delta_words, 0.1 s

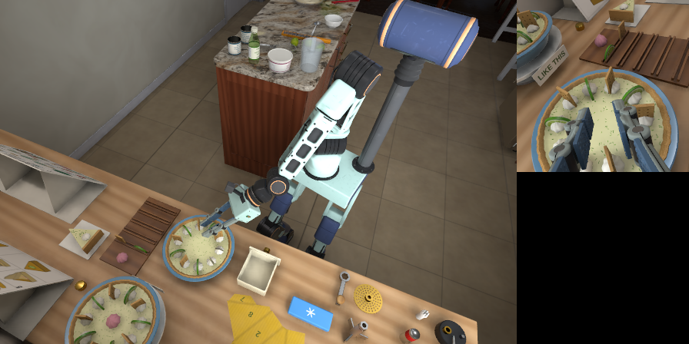R -135 859 454, -76 61 -22, -28 0 96, 28. Base. Camera 979, 2 78 62, 100 -3 0

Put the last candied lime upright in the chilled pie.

R left 43 up 7 near 7 cw 8 B500500500
